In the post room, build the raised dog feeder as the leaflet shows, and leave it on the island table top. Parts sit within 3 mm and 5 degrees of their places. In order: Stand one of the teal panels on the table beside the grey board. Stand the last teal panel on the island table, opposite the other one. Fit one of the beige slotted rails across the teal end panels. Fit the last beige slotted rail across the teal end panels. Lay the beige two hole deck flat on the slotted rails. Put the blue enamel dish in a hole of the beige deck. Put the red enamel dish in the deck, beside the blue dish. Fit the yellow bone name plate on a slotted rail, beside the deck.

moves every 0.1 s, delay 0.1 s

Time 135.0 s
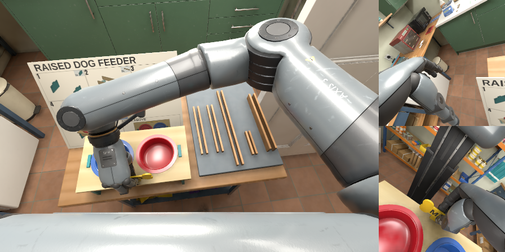C560 R462626282506600498518497402000t517538622i524552624m506552623r487537559e535552313 L375574338501600500571500429096t517513622i529394623m506393625r482393621e389504230 E500560

R500503499
R500502499
R500501500
hold
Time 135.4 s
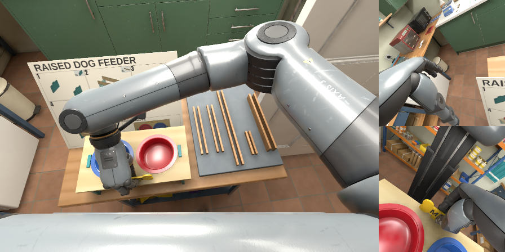C560 R462628282506600498518497402000t517538622i524552624m506552623r487537559e535553313 L375574338501600500571500429096t517513622i529394623m506393625r482393621e389504230 E500560

hold
R500501500t505530485i499482491m500486491
Rt501509497i500494498m500496498
Rt500499500i500501500m500501500
Rt500499500i500501500m500501500
Rt500499500i500502500m500502500
Rt500498500i500502500m500502500
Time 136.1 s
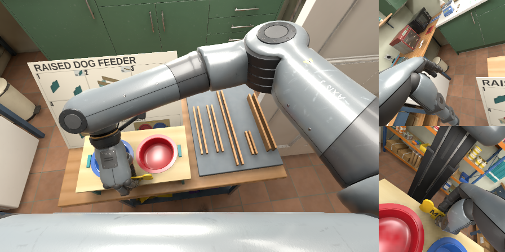C560 R462628282506600498518497402001t517536623i524554625m506554624r487537559e535553313 L375574338501600500571500429096t517513622i529394623m506393625r482393621e389504230 E500560

Rt500494500i501508500m500508500r500501502
Rt500490501i501511500m500510501r500501504
Rt500494501i501509500m500509501r500501504
Rr500502504
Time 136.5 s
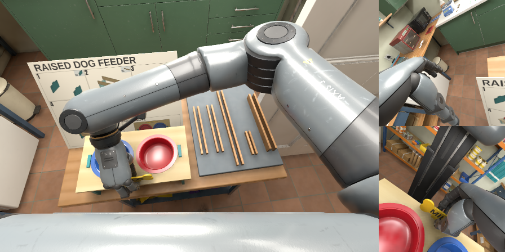C560 R462628282506600498518497402017t517529623i525563625m506562624r487538562e535553313 L375574338501600500571500429096t517513622i529394623m506393625r482393621e389504230 E500560

Rr500502503
Rr500501503
hold
Rr500500501
hold
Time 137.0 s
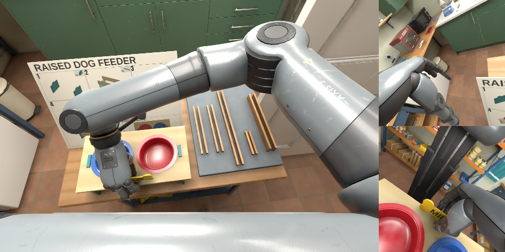C560 R462628282506600498518497402021t517528624i525566625m506565625r487540567e535553313 L375574338501600500571500429096t517513622i529394623m506393625r482393621e389504230 E500560

R500498500
R500491500
R500483500
R501473500e502483502
R502464500
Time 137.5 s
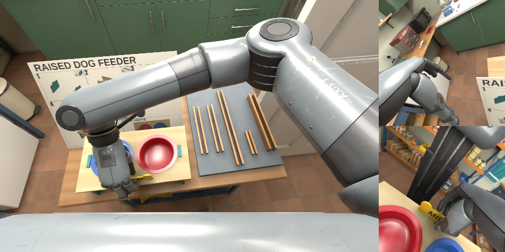C560 R462624282506600498518497402021t517528624i525566625m506565625r487540567e535552313 L375574338501600500571500429096t517513622i529394623m506393625r482393621e389504230 E500560

R505458501
R512458502
R524465505e524481505
R535474507500500499500e534483504 Le500500500
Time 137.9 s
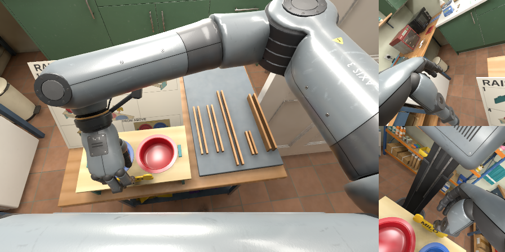C560 R465607283506600499517498402021t517528624i525566625m506565625r487540567e540543315 L375574338501600500571500429096t517513622i529394623m506393625r482393621e389504230 E500560

R544486509e542490503
R549494510e549493500
R551497511
R551498510
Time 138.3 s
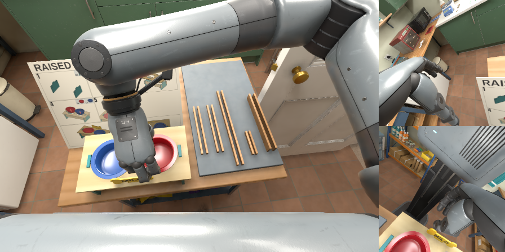C560 R482599286506600499517498402021t517528624i525566625m506565625r487540567e558537316 L375574338501600500571500429096t517513622i529394623m506393625r482393621e389504230 E500560

R551498510e550494489
R551499510
R551499510
R550499510
